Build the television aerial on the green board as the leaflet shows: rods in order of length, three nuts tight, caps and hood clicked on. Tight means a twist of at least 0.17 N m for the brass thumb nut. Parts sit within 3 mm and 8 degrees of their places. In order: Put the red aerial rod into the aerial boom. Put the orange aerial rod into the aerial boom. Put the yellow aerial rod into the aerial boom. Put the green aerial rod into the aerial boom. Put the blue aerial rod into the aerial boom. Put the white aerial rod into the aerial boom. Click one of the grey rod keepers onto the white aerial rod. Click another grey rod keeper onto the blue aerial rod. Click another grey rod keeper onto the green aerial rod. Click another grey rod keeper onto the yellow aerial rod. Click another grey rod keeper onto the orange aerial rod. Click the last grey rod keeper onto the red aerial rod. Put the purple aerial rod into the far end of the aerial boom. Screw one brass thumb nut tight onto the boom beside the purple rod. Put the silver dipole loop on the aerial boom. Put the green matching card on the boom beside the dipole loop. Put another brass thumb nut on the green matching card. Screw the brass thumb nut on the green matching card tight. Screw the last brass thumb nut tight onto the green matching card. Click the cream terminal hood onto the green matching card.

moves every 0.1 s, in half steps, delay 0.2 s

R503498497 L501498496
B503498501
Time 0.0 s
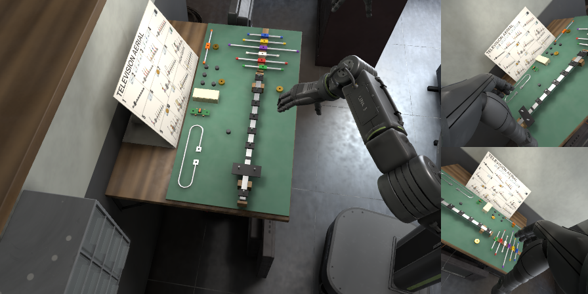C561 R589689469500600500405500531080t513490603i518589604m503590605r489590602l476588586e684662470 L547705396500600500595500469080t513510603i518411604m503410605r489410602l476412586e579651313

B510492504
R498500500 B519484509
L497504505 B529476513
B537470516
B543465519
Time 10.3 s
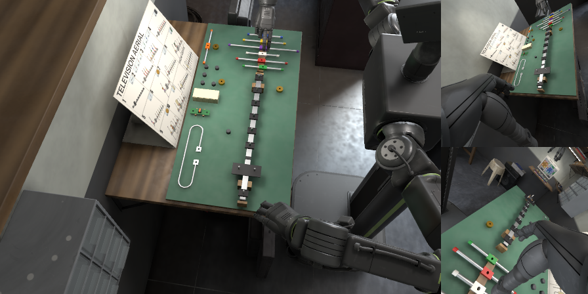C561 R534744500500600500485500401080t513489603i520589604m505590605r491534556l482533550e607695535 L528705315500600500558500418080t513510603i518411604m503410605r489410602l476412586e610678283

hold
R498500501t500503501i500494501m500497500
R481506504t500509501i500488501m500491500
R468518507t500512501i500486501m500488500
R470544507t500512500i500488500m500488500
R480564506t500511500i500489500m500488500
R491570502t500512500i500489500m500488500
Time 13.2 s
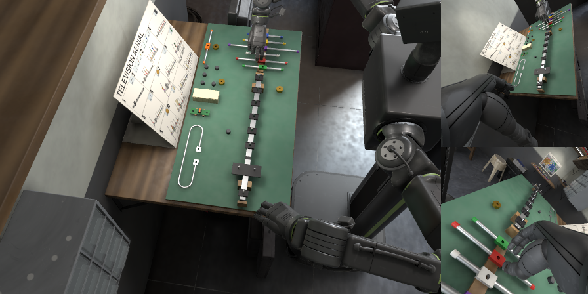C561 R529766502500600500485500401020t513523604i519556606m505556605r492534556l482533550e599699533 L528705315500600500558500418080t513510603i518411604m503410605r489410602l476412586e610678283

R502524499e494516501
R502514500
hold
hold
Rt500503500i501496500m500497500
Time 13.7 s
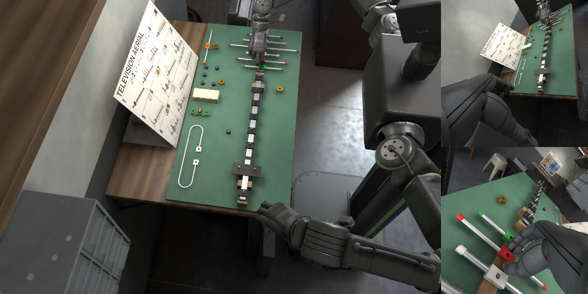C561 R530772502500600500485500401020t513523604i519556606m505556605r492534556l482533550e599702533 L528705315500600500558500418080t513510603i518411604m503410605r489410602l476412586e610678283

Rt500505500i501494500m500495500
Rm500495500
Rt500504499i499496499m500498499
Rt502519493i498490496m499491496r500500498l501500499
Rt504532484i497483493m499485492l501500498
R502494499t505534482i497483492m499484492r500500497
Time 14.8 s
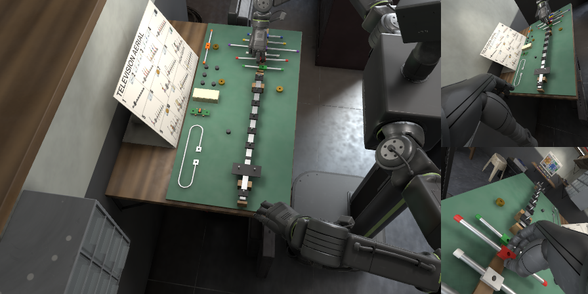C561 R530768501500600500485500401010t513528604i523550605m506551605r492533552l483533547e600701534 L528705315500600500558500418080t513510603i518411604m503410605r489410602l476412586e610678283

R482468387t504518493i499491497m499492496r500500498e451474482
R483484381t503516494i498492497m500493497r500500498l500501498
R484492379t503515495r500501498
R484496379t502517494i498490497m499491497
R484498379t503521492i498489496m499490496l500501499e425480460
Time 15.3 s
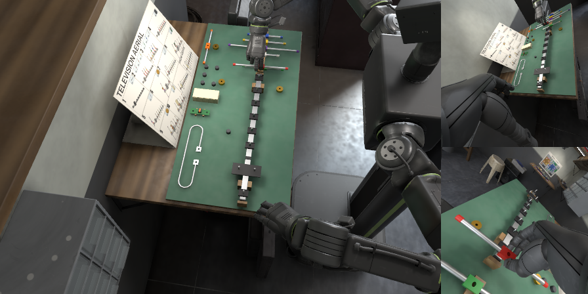C561 R526758479500600501485501401011t513528604i520551605m505552605r492533550l482533544e592696531 L528705315500600500558500418080t513510603i518411604m503410605r489410602l476412586e610678283

R482500378t503523490i498488495m499489495r500501499e423478453
R482500378m500490495e421478444
R484500379t503522491l500501500e422482438
R484500379t503523490i498487495m500489495r499501499e424480430
R484500379t503525489
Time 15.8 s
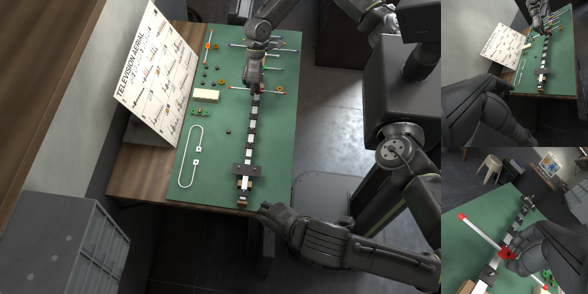C561 R522758451501600501485501401010t513528604i520551605m505551605r492535548l482534543e575691521 L528705315500600500558500418080t513510603i518411604m503410605r489410602l476412586e610678283

R484500379t503524490r500501499
R483500383
R485500391t502523491i498488496r500501500e443486412
R485502406e455486421
R488502419t502521491i498489496m499490495e463494430
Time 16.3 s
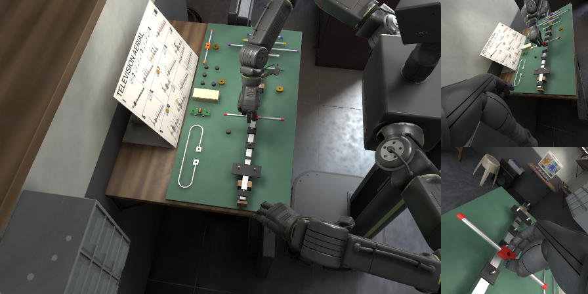C561 R518758423501600501485501401010t513528604i520551605m506551605r492536547l482535543e558688503 L528705314500600500558500418080t513510603i518411604m503410605r489410602l476412586e610678283

R491504434t502520492m499491496
R494504449t502519493i498490497m499492496
R496502472t502518493i498491497
R498500489
hold
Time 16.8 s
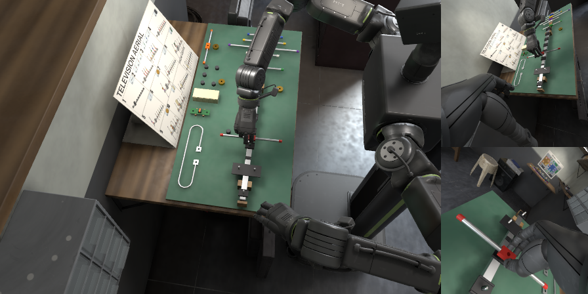C561 R515758405501600500485501401010t513528604i520551605m505551605r491536547l482535543e550687488 L528705314500600500558500418080t513510603i518411604m503410605r489410602l476412586e610678283

hold
Rt502520492i499489496m500491496
hold
hold
hold
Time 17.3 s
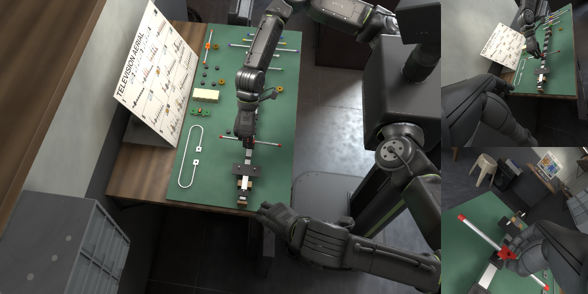C561 R514759404500600500485500401011t513528604i520551606m505551605r491536547l482535543e550687487 L528705314500600500558500418080t513510603i518411604m503410605r489410602l476412586e610678283

R503500503
hold
Rt501519493
hold
R501498502
hold
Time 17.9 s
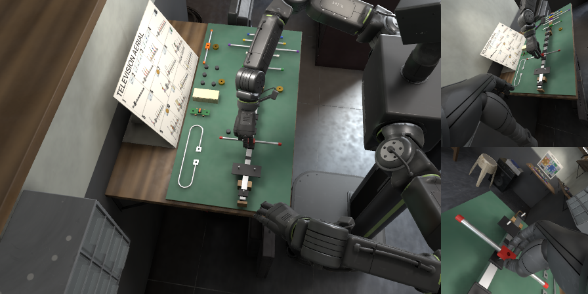C561 R514759404500600500485500401010t513528604i520551606m505551605r491536547l482535543e550687487 L528705314500600500558500418080t513510603i518411604m503410605r489410602l476412586e610678283

R503500503500502502500
R503504503500506502500t502518493i498491496m499492496
R503508503500508500500
R501508502
R503508503500502500500t503522491i498489496m500490495
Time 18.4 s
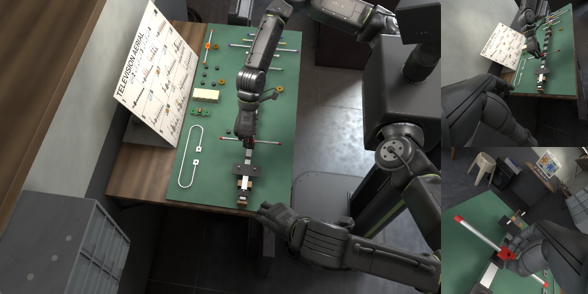C561 R514759404500600500483500401011t512527604i520550605m505551605r491536547l482535543e550686487 L528705314500600500558500418080t513510603i518411604m503410605r489410602l476412586e610678283

R501510502t504526488i498487495m500488494
R504510501t504528487i497486495m500487494
R502510500m499487494
R503512503t503527488
R501512502t503525488m498488494
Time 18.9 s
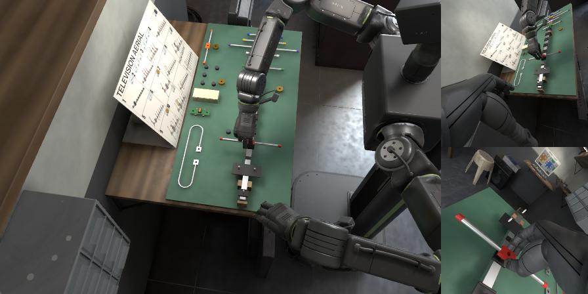C561 R515762404500600500481500402010t513528604i520551605m506551605r491536547l482535543e550687486 L528705314500600500558500418080t513510603i518411604m503410605r489410602l476412586e610678283

R501512502t502518493i499490496m499491496
Rt500505498i500497499m501497499
Rt500499500i500501500m501501500
Rt500499500i500501500m501502500
Rt500499500i500502500m500502500
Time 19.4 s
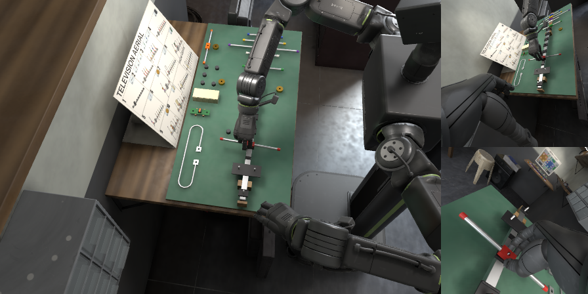C561 R514764404500600500481500402012t513527604i519552605m505551605r491536547l482535543e549688486 L528705314500600500558500418080t513510603i518411604m503410605r489410602l476412586e610678283

Rt500498500i500502500m500503500
R504500501t500497500i500503500m500503500
Rm500503500
Rt500499500i500501500m500503501
Rm500501501r500500501l500500501
Rr500498503l500498502
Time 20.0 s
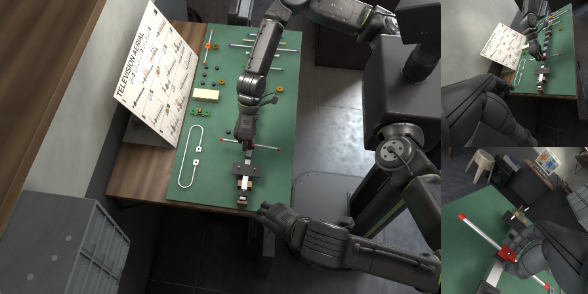C561 R515764404500600500481500402019t513524604i519556606m506555604r491536547l482535543e549688486 L528705314500600500558500418080t513510603i518411604m503410605r489410602l476412586e610678283

Rt500499500i501500500r500498506l501498505
Rr500499503l500499503
Rr500500502
R501494504500502500500t500502501i500496500m500496500r500499504l500499503
R497478520500508500500t500505499i500496499m500497499l501499503
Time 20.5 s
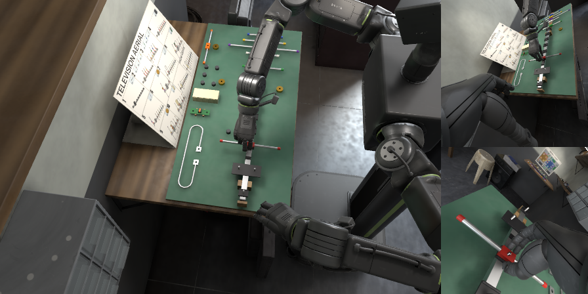C561 R515764404500600500481500402020t513523604i520556606m506556605r492534552l482533547e549688486 L528705314500600500558500418080t513510603i518411604m503410605r489410602l476412586e610678283

R492464541500514500500t502521493i499489496m499490496r500500501l501500501e520464527
R482466576500526500500t500503499i500497499m500498499r500500501l500500501
R475478605500534500500t500502500i500497500m500497500r500500499l500500499
R471488623500540500500t500498502i500500501m500500501r500500499l500500499
R470494626500542500500t499494502i500503501m500502501r500500501l500500501
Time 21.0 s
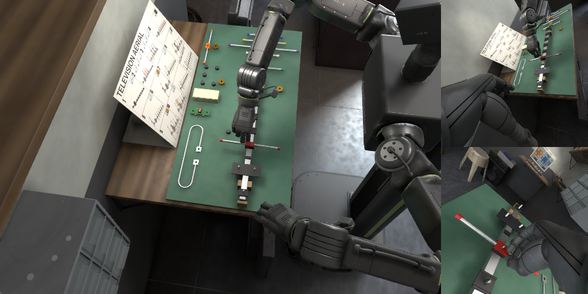C561 R513760410500600500473500404001t514536601i519548603m505549603r492534555l482533549e552683490 L528705314500600500558500418080t513510603i518411604m503410605r489410602l476412586e610678283

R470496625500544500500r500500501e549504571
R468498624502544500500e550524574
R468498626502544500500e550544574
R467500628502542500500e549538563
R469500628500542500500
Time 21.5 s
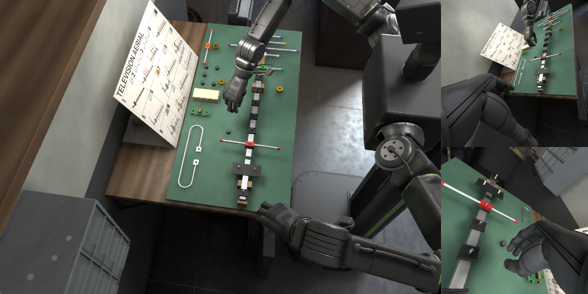C561 R505758438500600499443500418013t512527604i520552605m505552605r492534555l482533550e563682507 L528705314500600500558500418080t513510603i518411604m503410605r489410602l476412586e610678283

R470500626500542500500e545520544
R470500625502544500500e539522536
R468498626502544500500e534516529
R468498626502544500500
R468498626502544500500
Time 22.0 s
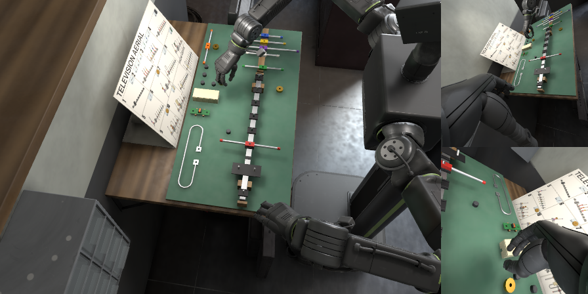C561 R498758467500600499419500442014t512526604i520552605m505553605r492534555l482533550e574689520 L528705315500600500558500418080t513510603i518411604m503410605r489410602l476412586e610678283

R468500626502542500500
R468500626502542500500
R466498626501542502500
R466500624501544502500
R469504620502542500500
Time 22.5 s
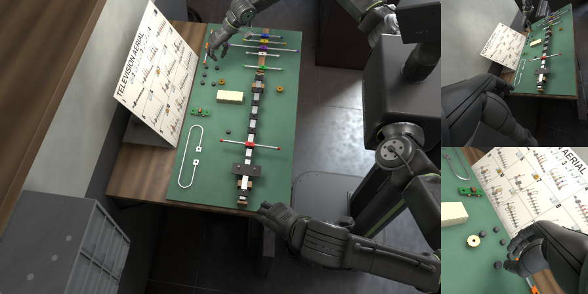C561 R490758496501600500404501472014t512526604i520552605m505553605r492534555l482533550e580692524 L528705315500600500558500418080t513510603i518411604m503410605r489410602l476412586e610678283

R471508612502540500500
R475514597502534500500
R479520579501530502500
R484528558501522502500
R489530536502514500500
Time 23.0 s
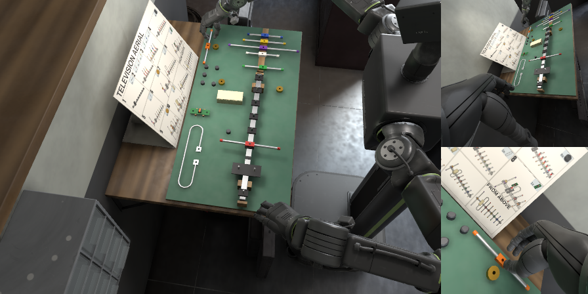C561 R483760523501600499400501504014t512526604i520552605m505553605r492534555l482533550e578696523 L528705315500600500558500418080t513510603i518411604m503410605r489410602l476412586e610678283

R494520517502508500500
hold
hold
hold
hold
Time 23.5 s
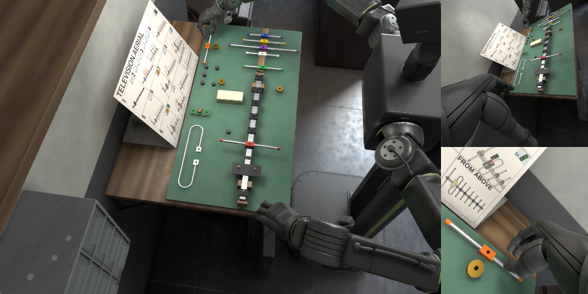C561 R480765531500600500401500516014t512526604i520552605m505553605r492534555l482533550e574700521 L528705315500600500558500418080t513510603i518411604m503410605r489410602l476412586e610678283

R502500500
R502500499
hold
R502498499
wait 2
R502512500
R504526501
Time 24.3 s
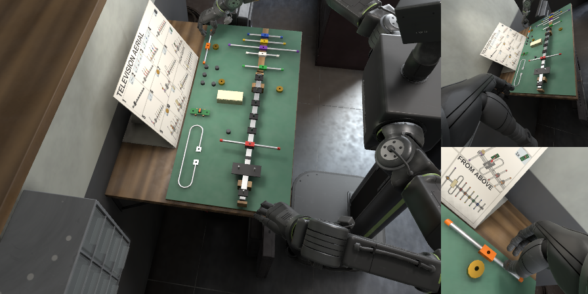C561 R480765531500600500401500516014t512526604i520552605m505553605r492534555l482533550e574700521 L528705315500600500558500418080t513510603i518411604m503410605r489410602l476412586e610678283

R503536503
R503538503
R502532500
R502524499
hold
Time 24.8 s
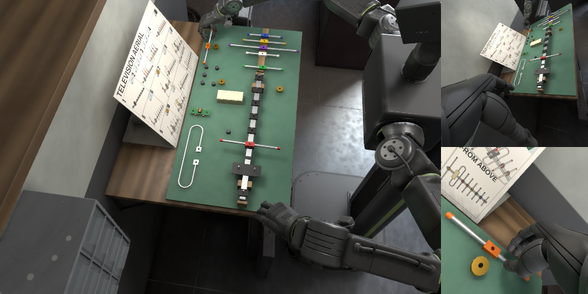C561 R480771532500600500401500516014t512526604i520552605m505553605r492534555l482533550e573703521 L528705315500600500558500418080t513510603i518411604m503410605r489410602l476412586e610678283

hold
hold
Rt500503500i500498500m500498500
R502500500t500505500i500495500m500495500
hold
Rt500505500i500495500m500495500
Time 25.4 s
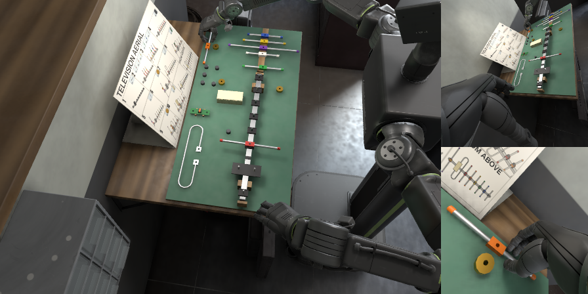C561 R480774531500600500401500516011t512527604i520551605m505552605r492534555l482533550e573705520 L528705315500600500558500418080t513510603i518411604m503410605r489410602l476412586e610678283

Rt500505500i500495500m500495500
Rt500501500i500499500m500495500
Rt502517493i498492496m499493496r500500499l501500499
Rt505533481i496484491m499486490r500500498l501500498
R502496499t508543469i495478488m498480485r500500497
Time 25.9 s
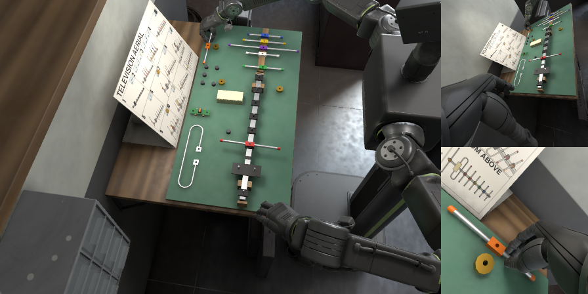C561 R480774531500600500401500516004t512530605i520547606m506546606r492534555l482533550e573705520 L528705315500600500558500418080t513510603i518411604m503410605r489410602l476412586e610678283

R503470497500494500500t507541471i495479489l501500498e505484505
R507448487500484500500t506535474i494483490m500482488r500500498l501500498e512474509
R510430465500474500500t505520485i496487492m499492496r500500498l500500498
R519428437500464500500i497487492r500500498l500500498
R523446429500466500500t505520484i496487493r500500498l500500498
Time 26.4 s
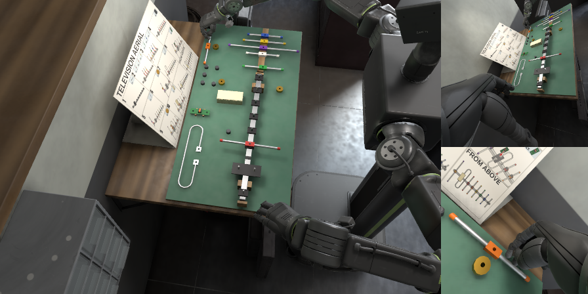C561 R481768530500600500400500510000t513550596i519538601m504533597r492533552l483533547e574702521 L527705315500600500558500418080t513510603i518411604m503410605r489410602l476412586e610678283

R517470453498478500500t505521483m499493496r500500498
Ri496486493r500500498l500501498
Ri496486492r500501498
Rt504518487i496488494m499495497r500501498l500501498
Rt502512493i498492495m499498499r500501498
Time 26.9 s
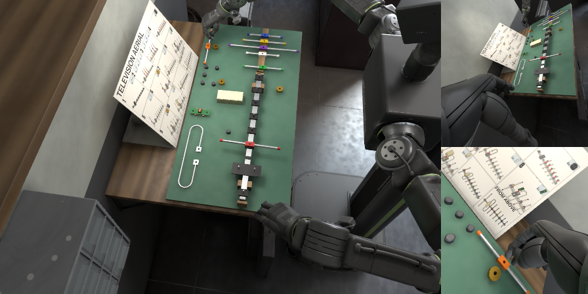C561 R484760520500600500400500492000t513550597i519538602m504533598r492533549l482533544e579698524 L528705314500600500558500418080t513510603i518411604m503410605r489410602l476412586e610678283

Rt501505498i499496497m499502501r500501498l500501498
R499498504500504500500t500502500i501497497m499504502
R486502517500518500500t500494504i503504500m499510504r500499501l500500501
R477512525500532500500t499481508i503510501m499515505r500499503l501498505
R480526522500534502500t498474508i501516502m500517504r500500506l501498507
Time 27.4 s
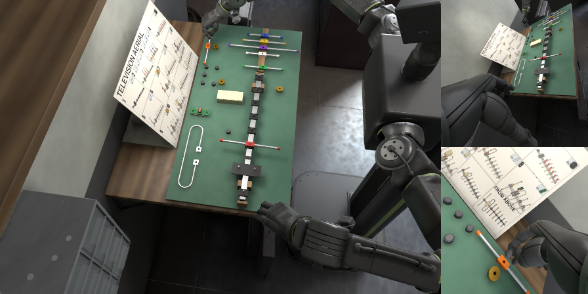C561 R483760520500600500400500494000t512551598i520538601m504535599r492535546l482535542e579698524 L528705315500600500558500418080t513510603i518411604m503410605r489410602l476412586e610678283

R489532514501526502500i501513502m501514503r500500505l500499506
R497524505502514500500
Rt500494501r500500502
R502500500500502500500i499500501m501500501
Rt501500499r500500502
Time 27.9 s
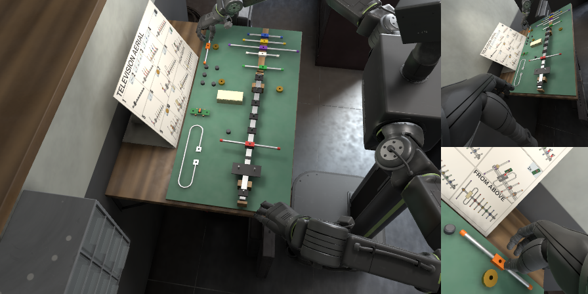C561 R479765524500600500401500513016t510525606i522554603m504554604r492534553l482533549e574699521 L528705315500600500558500418080t513510603i518411604m503410605r489410602l476412586e610678283

R502498500
hold
hold
R502510499t501501499i499499501m500499500
R501524496
R500532498
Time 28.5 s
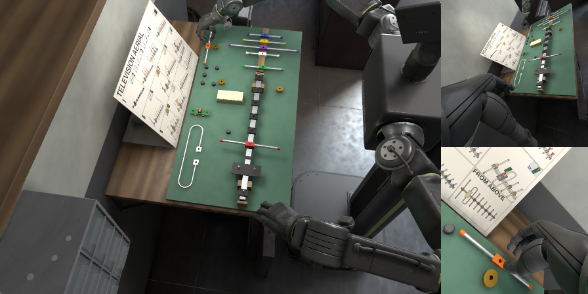C561 R479765524500600500401500513016t511525605i521554604m505554605r492534555l482533550e574699521 L528705315500600500558500418080t513510603i518411604m503410605r489410602l476412586e610678283

R500532498
R500524498
R502518499
R502510500
Rt500496500i500503500m500503500
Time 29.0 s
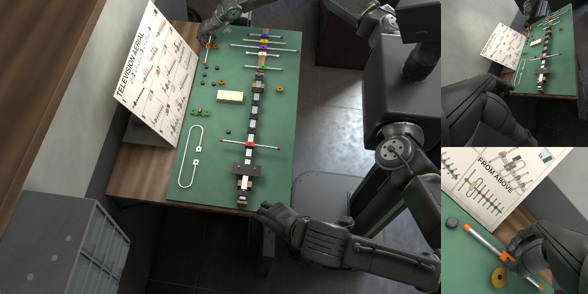C561 R479772523500600500401500513014t512526604i520553605m505553605r492534555l482533550e573702520 L528705315500600500558500418080t513510603i518411604m503410605r489410602l476412586e610678283

Rt500491500i500509500m500509500
Rt501491500
hold
hold
hold
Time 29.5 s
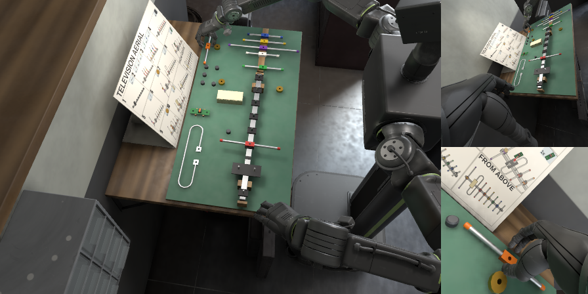C561 R479773523500600500401500513029t513519604i520561605m505561605r492534555l482533550e572703520 L528705315500600500558500418080t513510603i518411604m503410605r489410602l476412586e610678283

Rt500499500
R504492501
R504488499t500502500i500498500m500498500
R504488499t500504500i500495500m500496500
hold
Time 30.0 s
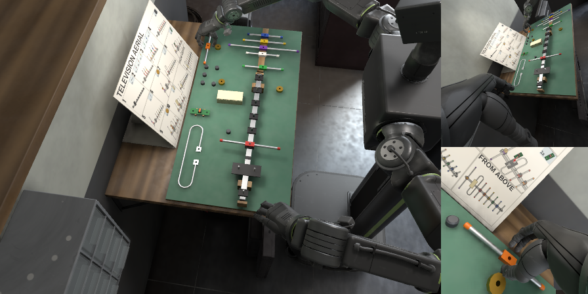C561 R479772523500600500401500513032t513517604i520562605m505562605r492534555l482533550e572703520 L528705315500600500558500418080t513510603i518411604m503410605r489410602l476412586e610678283

Rt500504500i500496500m500496500
Rt500504499
Rt501518495i499491498m500491497r499500499l500500499
Rt500501500i500499500m500499500r499500501l501500500
Rt501511497i499493498m500494498r500500499l500500499
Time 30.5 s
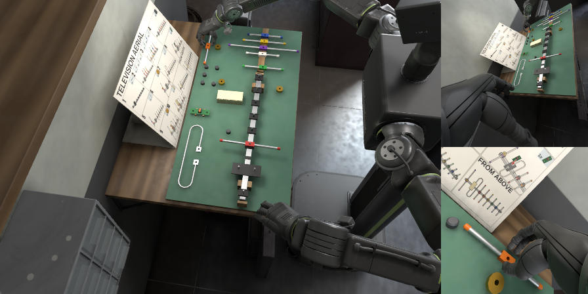C561 R479771523500600500401500513020t513524604i520556605m505556605r492534555l482533550e573702520 L528705315500600500558500418080t513510603i518411604m503410605r489410602l476412586e610678283

Rt499491503i500504501m500504502r500500501l500500501
R502506500t499493502
R502512500i501505501e496500493
R502514500
R502512500
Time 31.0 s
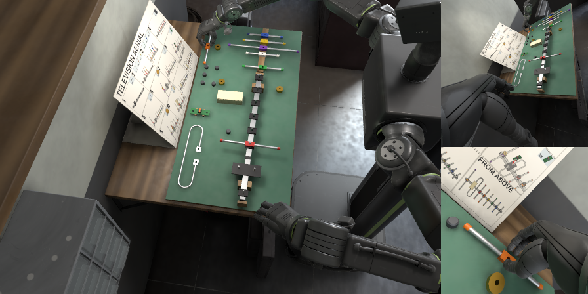C561 R479772523500600500401500513017t513525604i519554605m505555605r492534555l482533550e573702520 L528705315500600500558500418080t513510603i518411604m503410605r489410602l476412586e610678283

hold
hold
hold
Rt500503500i500498500m500497500
Rt500506500i500496500m500495500
Ri500496500m500495500
